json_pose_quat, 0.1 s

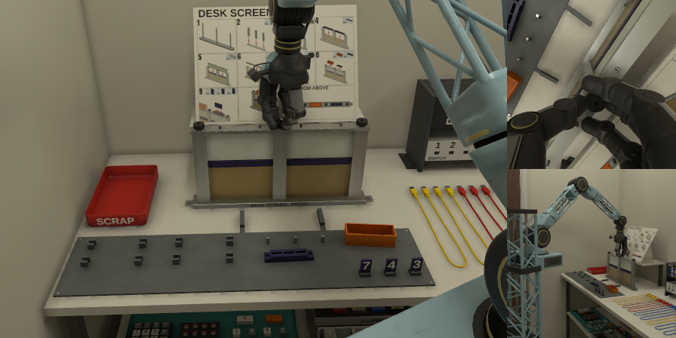R 827 -111 240, 7 1 -100, 99 8 7, 21, tips 0 -17 174, 30 -3 172, 0 28 178, -30 -3 172. Base. Camera -116 449 761, 76 -39 -52, -46 -89 -1
{"arm": {"position": [0.827, -0.111, 0.240], "rotation": [0.022, 0.677, 0.735, 0.025], "gripper": 0.021, "thumb": [0.000, -0.017, 0.174], "index": [0.030, -0.003, 0.172], "middle": [0.000, 0.028, 0.178], "ring": [-0.030, -0.003, 0.172]}, "base": [0.000, 0.000, 0.000]}

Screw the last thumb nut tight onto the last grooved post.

{"arm": {"position": [0.829, -0.109, 0.241], "rotation": [0.024, 0.711, 0.703, 0.023], "gripper": 0.006, "thumb": [0.000, 0.006, 0.162], "index": [0.030, -0.006, 0.171], "middle": [0.000, 0.006, 0.172], "ring": [-0.030, -0.005, 0.171]}}
